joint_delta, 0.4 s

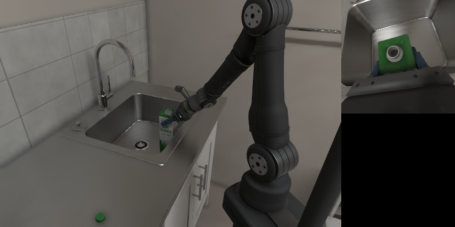R joints -10 21 123 104 28 48, 470 179 201, 53 55 -64, 73 -68 2, 67. Camera -414 509 783, 80 -32 -50, -36 -93 0

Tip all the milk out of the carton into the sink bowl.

R481468469487488391490
